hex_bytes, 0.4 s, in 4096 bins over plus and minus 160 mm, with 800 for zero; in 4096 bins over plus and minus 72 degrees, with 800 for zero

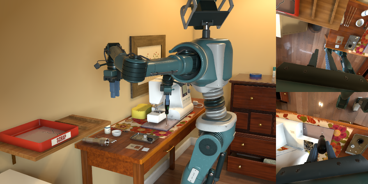R 177 431 1708, 1 97 26, -11 26 -96, 25. L -112 287 1286, 0 100 1, 48 0 88, 24. Base. Camera 1382, 0 21 98, 100 2 0

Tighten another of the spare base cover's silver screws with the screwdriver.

7F67E77FF7FF8082B7FF5800800800800800800C65800800800
